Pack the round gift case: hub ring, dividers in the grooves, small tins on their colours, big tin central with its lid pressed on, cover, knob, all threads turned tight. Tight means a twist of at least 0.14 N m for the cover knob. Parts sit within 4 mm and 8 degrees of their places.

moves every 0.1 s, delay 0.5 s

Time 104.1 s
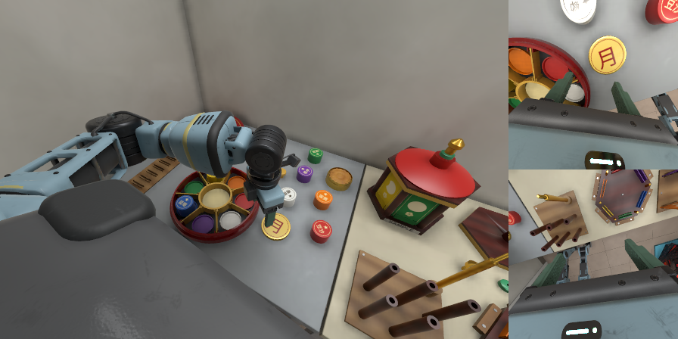C545 R602571249500600500583500444110e630534179 L513621323500600500536500407072e437570337 E534546

L538501492
L523503496
L510505498
L502505500
L500505500
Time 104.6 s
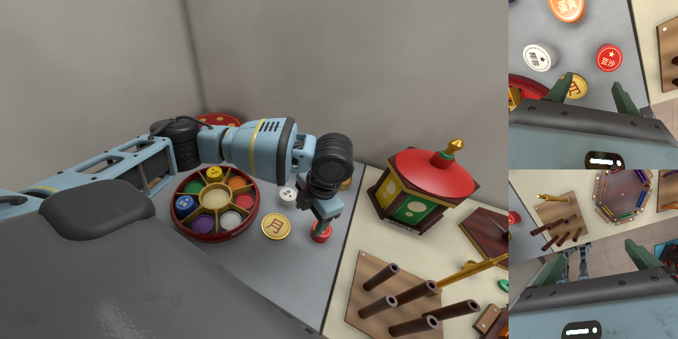C545 R602571249500600500583500444110e629534179 L541621317499600500536500407072e466571333 E534546

L500504500
L500503500
hold
hold
hold
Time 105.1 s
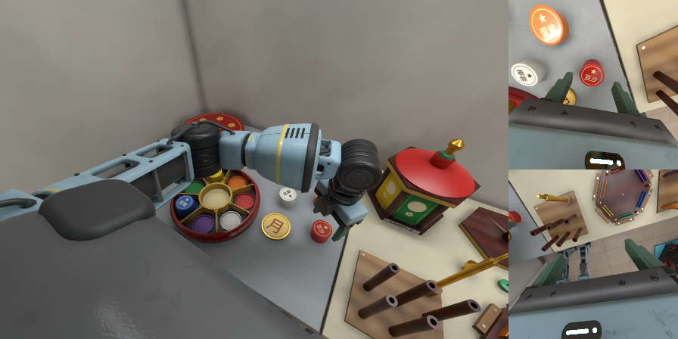C545 R602571249500600500583500444110e630534179 L548623315500600500536500407072e472572331 E534546

L499503501
L499507501
L498511501
L499513501
L499512501
L500508500
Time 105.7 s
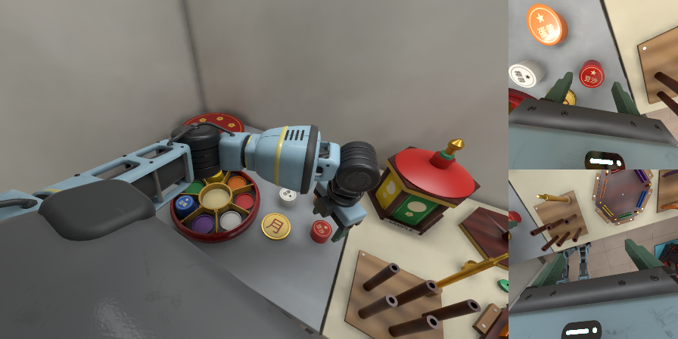C545 R602571249500600500583500444110e630534179 L548624315500600500536500407072e472572331 E534546

L500504500
hold
hold
L500500500500500500467
hold
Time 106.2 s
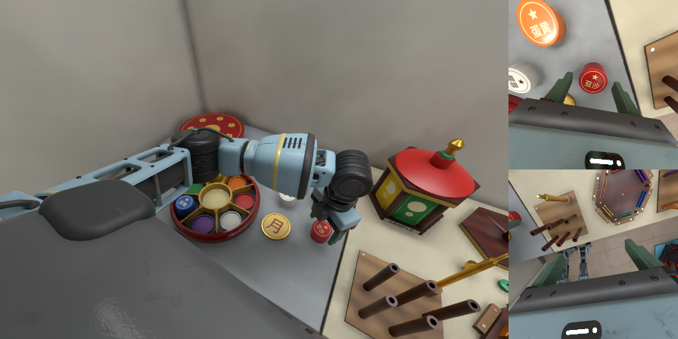C545 R602571249500600500583500444110e630534179 L547630316500600500536500407072e471575330 E534546

hold
hold
hold
hold
L500492500
L500482500
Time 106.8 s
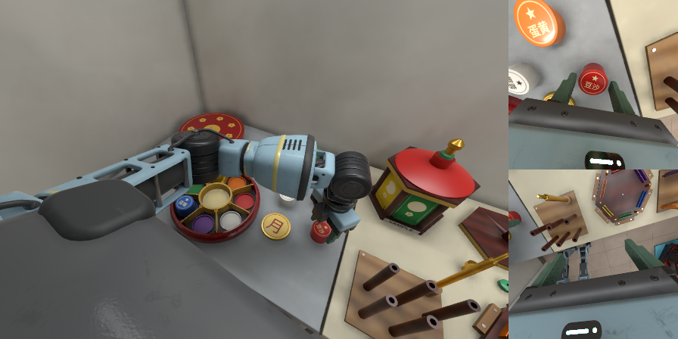C545 R602571249500600500583500444110e630534179 L547631316500600500536500407052e471575330 E534546

L499473501
L495471502
L484477508e485487510
L472489514e472491512
L462496520
L456499522
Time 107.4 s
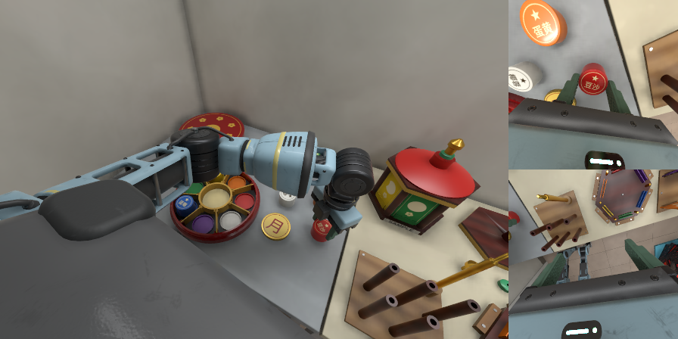C545 R602571249500600500583500444110e630534179 L547626316500600500536500407050e471572331 E534546

L453500524
L454500524
L453500524
L453500523
L454500523e453492496
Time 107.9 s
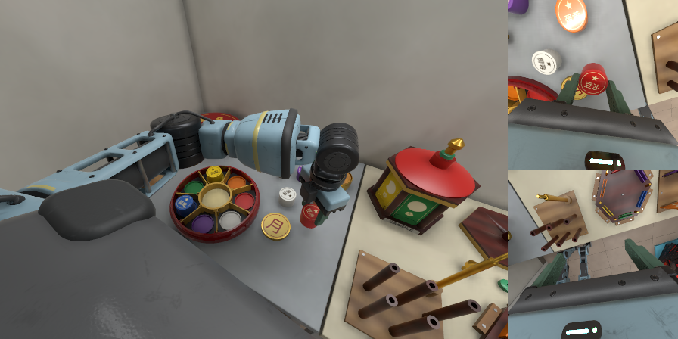C545 R602571249500600500583500444110e629534179 L536617321500600500536500407050e460568335 E534546

L457501522e457491494
L465502518e466492494
L475504513
L486507508
L495511503
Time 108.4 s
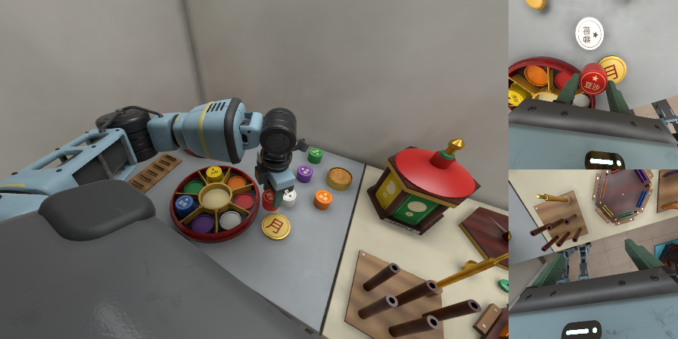C545 R602571249500600500583500444110e630534179 L508618336500600500536500407050e429566336 E534546

L499512501
L500511500
L500508500
L501504500
L501502500
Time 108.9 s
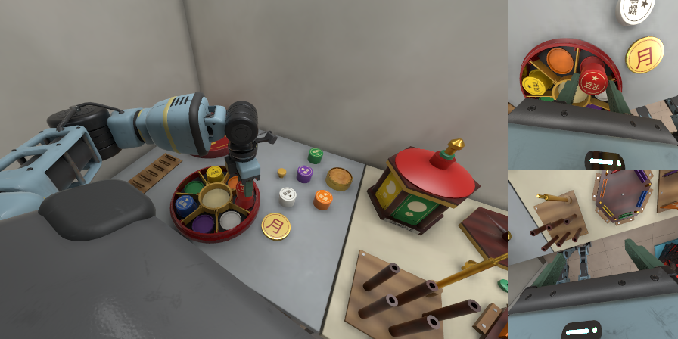C545 R602571249500600500583500444110e630534179 L494620343500600500536500407050e418565334 E534546

hold
hold
hold
L500502500
L500505499
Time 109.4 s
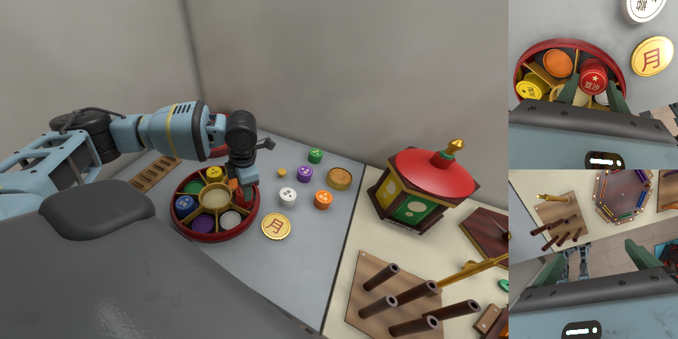C545 R602571249500600500583500444110e630534179 L494625343500600500536500407050e418567334 E534546

L500508499
L500509500
L500507500
L500504500
L500502500
L500501500500500500514
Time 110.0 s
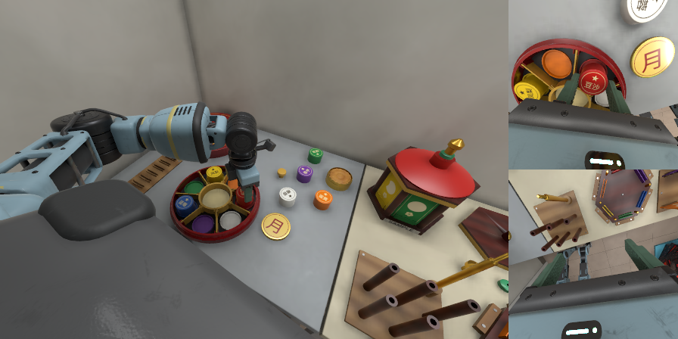C545 R602571249500600500583500444110e630534179 L494626343500600500536500407050e418567333 E534546

hold
hold
hold
hold
hold
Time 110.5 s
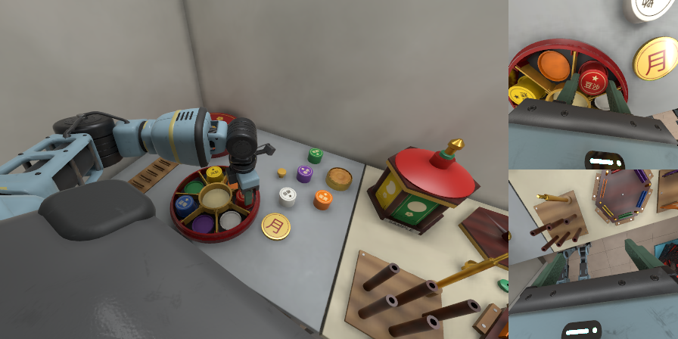C545 R602571249500600500583500444110e630534179 L494629343500600500536500407050e418568333 E534546

L500492500500500500508
L502484500
L509481500
L519484500
L534491501
L546497502e544502508
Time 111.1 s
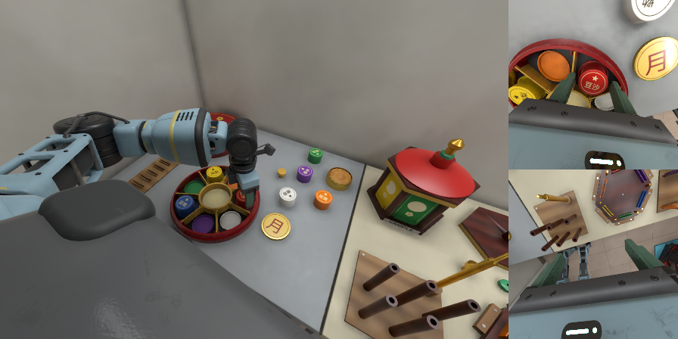C545 R602571249500600500583500444110e630534179 L494628343500600500536500407069e418568333 E534546

L551500502e550501506
L550499502
L542500501
L531501501
L517504501
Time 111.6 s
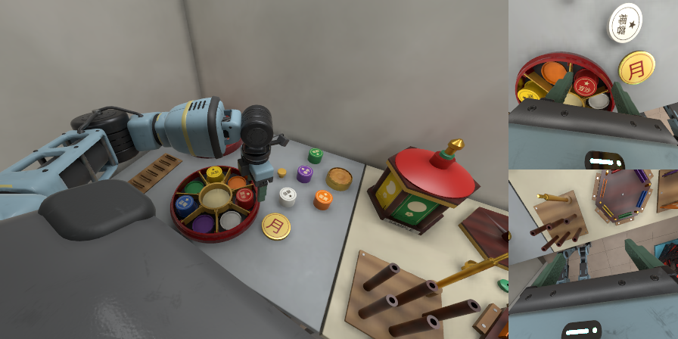C545 R602571249500600500583500444110e630534179 L508622343500600500536500407072e431567337 E534546

L506505501
L501506500
L500505500
L500504500
hold
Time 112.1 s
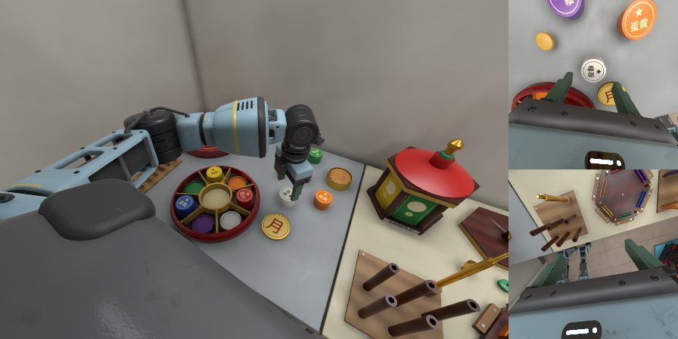C545 R602571249500600500583500444110e629534179 L527622344500600500536500407072e451568337 E534546

hold
hold
L499503501
L499507502
L500512502
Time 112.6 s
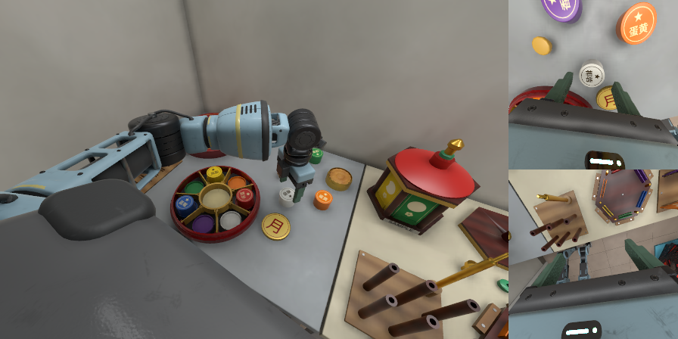C545 R602571249500600500583500444110e630534179 L528625344500600500536500407072e451569336 E534546

L500514501
L500512500
L500508500
hold
L500501500
L500500500500500500467
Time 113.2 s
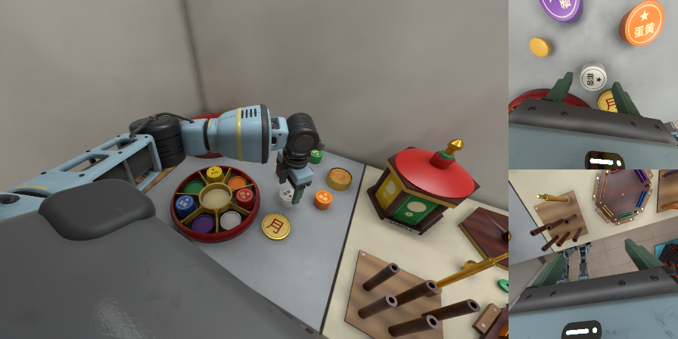C545 R602571249500600500583500444110e630534179 L527629345500600500536500407072e451571336 E534546

hold
hold
hold
hold
hold
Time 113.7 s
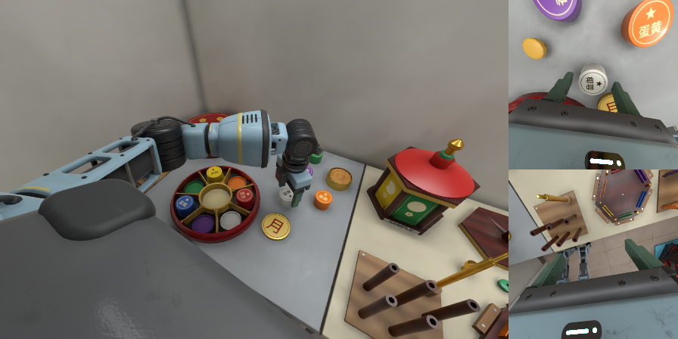C545 R602571249500600500583500444110e630534179 L527631345500600500536500407066e451573336 E534546

L500492500
L500483500
L498473500
L494471497e493485505
L484478493
L472488488
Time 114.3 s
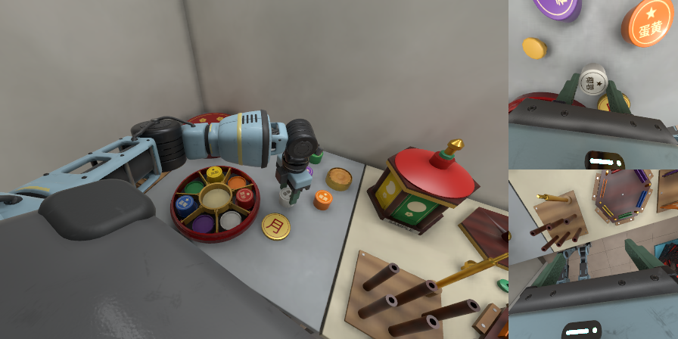C545 R602571249500600500583500444110e630534179 L527630345500600500536500407050e451572336 E534546

L461496483
L456499480
L453501479499500500500
L453501479
L454501480
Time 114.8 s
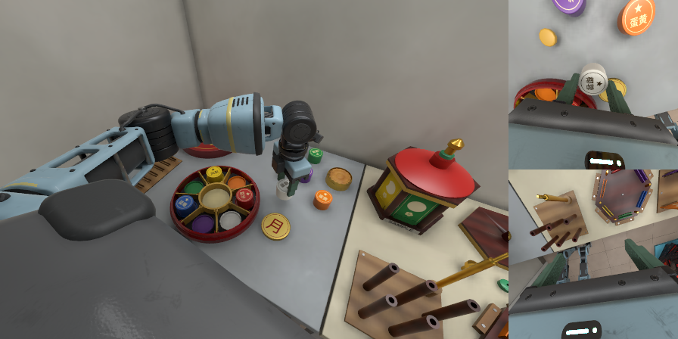C545 R602571249500600500583500444110e629534179 L520618342500600501536501407050e443567338 E534546

L456500481e457490489
L464502484
L475504489
L487509494
L495512498
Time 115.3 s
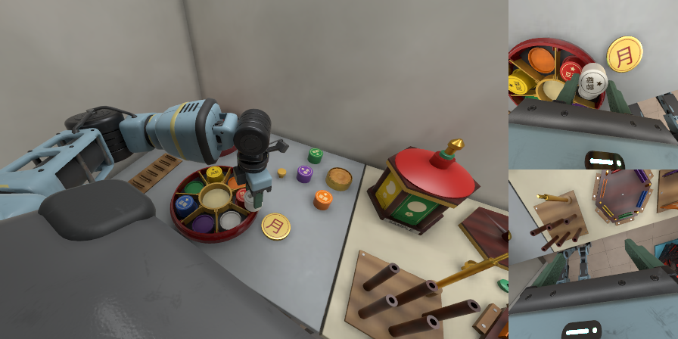C545 R602571249500600500583500444110e630534179 L499618332501600500536500407050e424567335 E534546

L499513500
L501511500
L501508500
L500504500
hold
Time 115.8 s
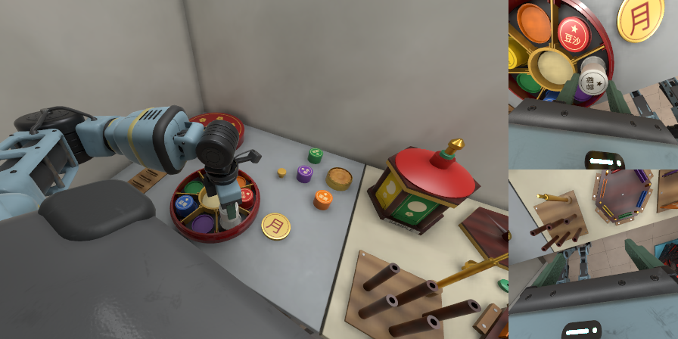C545 R602571249500600500583500444110e630534179 L484621326500600500536500407050e407564330 E534546

L500500500
hold
hold
L500503500
L500506500
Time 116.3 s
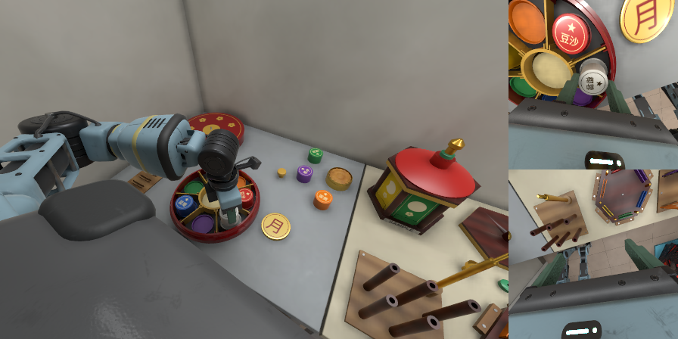C545 R602571249500600500583500444110e630534179 L484625326500600500536500407050e407565330 E534546

L501509500
L501510500
L500508500
L500504500
hold
L500502501500500500514
hold
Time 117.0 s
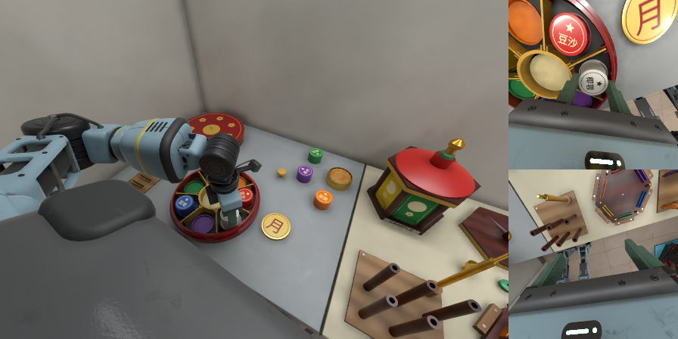C545 R602571248500600500583500444110e629534179 L484628326500600500536500407050e408567329 E534546

hold
hold
hold
hold
L499491500500500500508
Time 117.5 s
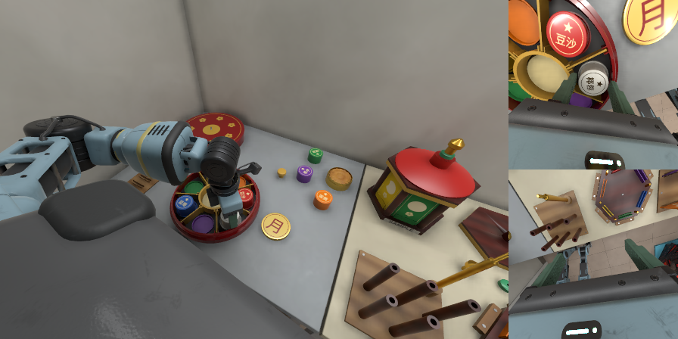C545 R602571248500600500583500444110e629534179 L484630326500600500536500407064e408567329 E534546

L501483500
L510481502
L522485505
L536490509
L547497511
L553499512e553505512
L554500513e553502509
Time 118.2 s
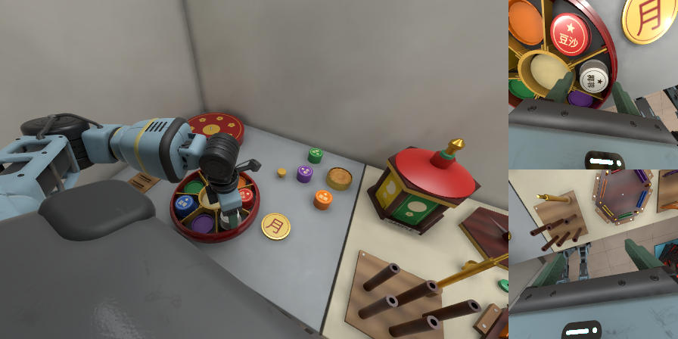C545 R602571249500600500583500444110e630534179 L485625326500600500536500407072e409566330 E534546

L553499513
L553500512
L553500513
L553500513
L553499513
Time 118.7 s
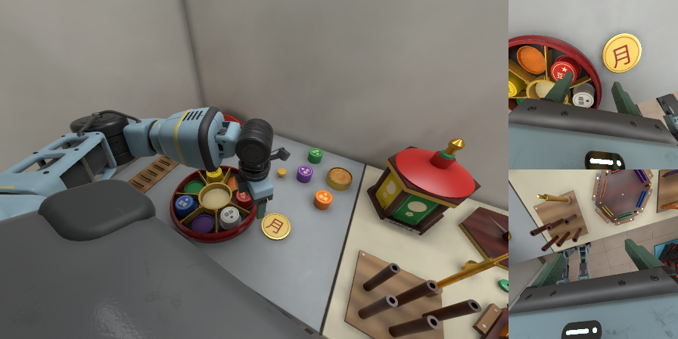C545 R602571249500600500583500444110e629534179 L507622331500600500536500407072e433569336 E534546

L551500512
L544500511
L534501509
L520503506
L508505503
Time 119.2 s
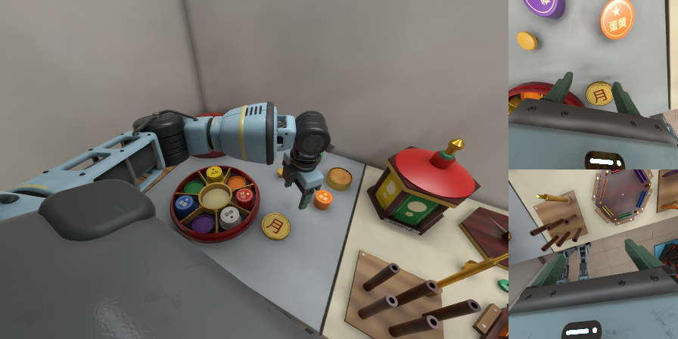C545 R602571249500600500583500444110e630534179 L533622338500600499536500407072e457569336 E534546

L502506501
L501506500
L500504500
L500502500
hold
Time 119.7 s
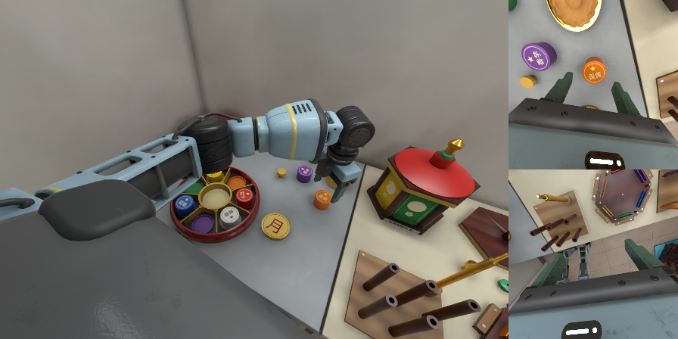C545 R602571249500600500583500444110e629534179 L554622343500600500536500407072e478567329 E534546

hold
L500503499
L500507499
L500512499e499502499
L499514500
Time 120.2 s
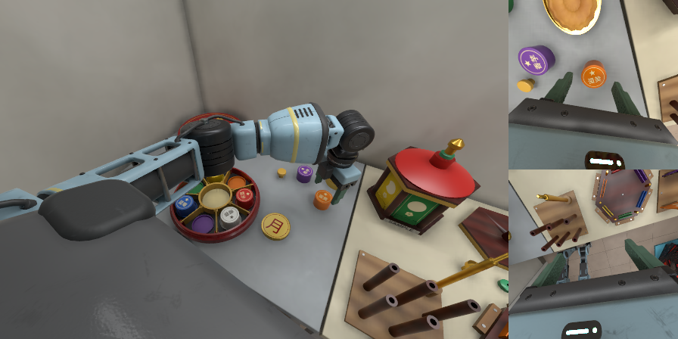C545 R602571249500600500583500444110e630534179 L555625343500600500536500407072e479568329 E534546

L500512500
L500508500
L500503500
hold
L500500500500500500467
hold
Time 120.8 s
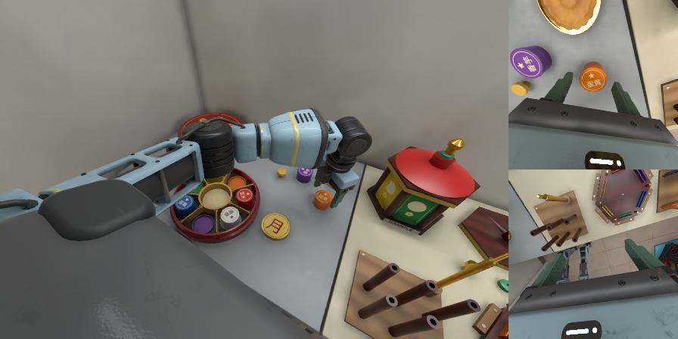C545 R602571249500600500583500444110e630534179 L555629342500600500536500407072e479569328 E534546

hold
hold
hold
hold
L500490500
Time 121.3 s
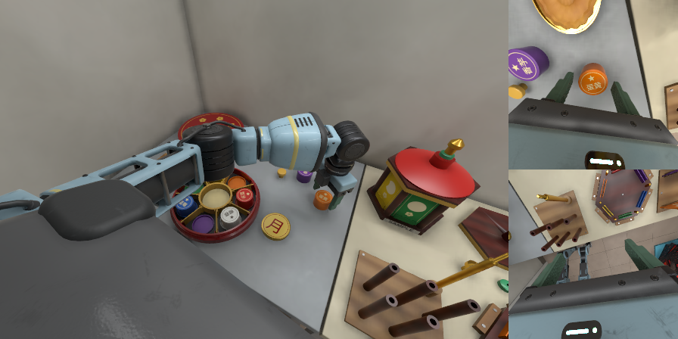C545 R602571249500600500583500444110e630534179 L554631342500600500536500407063e479570328 E534546

L499480500
L496471501
L491471502
L477479507
L461491511500500500500
L451498513e451500516
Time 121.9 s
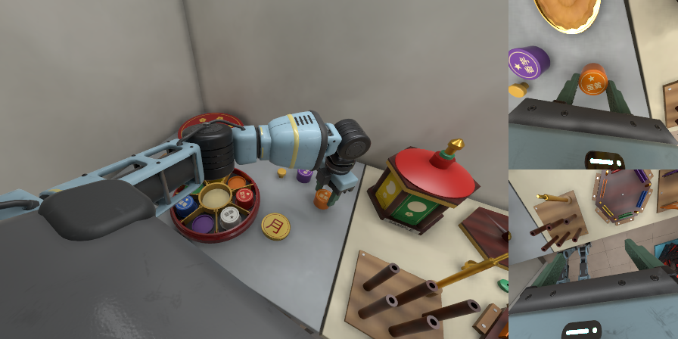C545 R602571249500600500583500444110e629534179 L554627342500600500536500407050e478569329 E534546

L447500514e448499513
L447500515e448499509
L446500515e448499505
L446501515e449498501
L446500515
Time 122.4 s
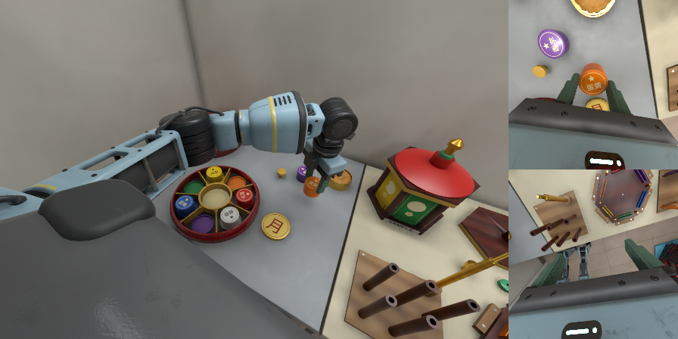C545 R602571249500600500583500444110e629534179 L542618346501600500536500407050e468566334 E534546

L445501515
L447501515
L454501513
L463502510
L477506507
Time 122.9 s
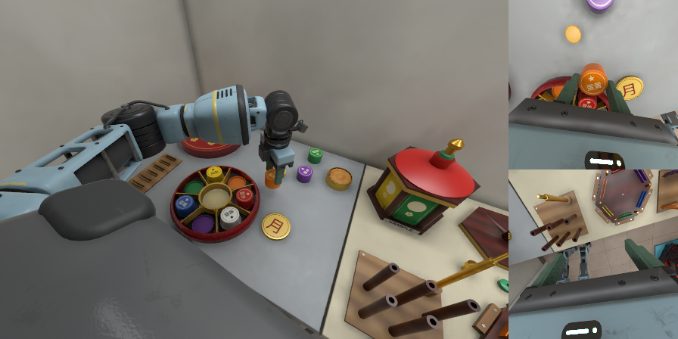C545 R602571249500600500583500444110e630534179 L510618355501600500536500407050e435565337 E534546

L490511503
L497513501
L500512500
L501508500
L500506500
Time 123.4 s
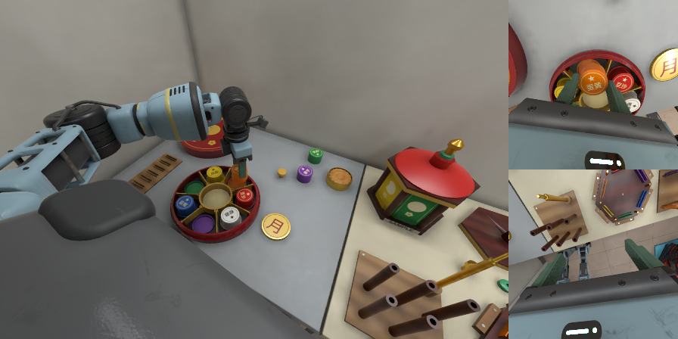C545 R602571249500600500583500444110e630534179 L488620361501600500536500407050e416564334 E534546

hold
hold
hold
L500502501
L499505501
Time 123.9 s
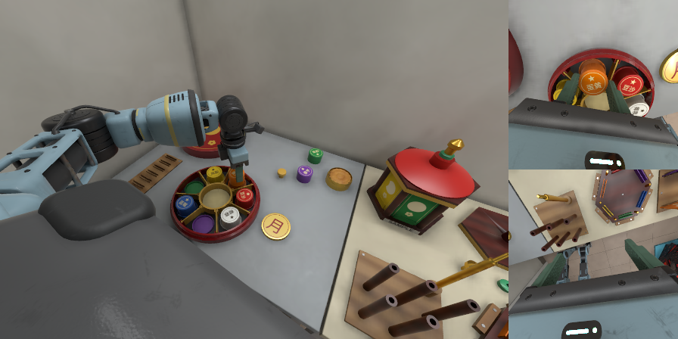C545 R602571249500600500583500444110e630534179 L487625361500600500536500407050e415566333 E534546

L499508501
L499509501
L500507500
L500504500e500498501
L500502500
L500501500500500500514
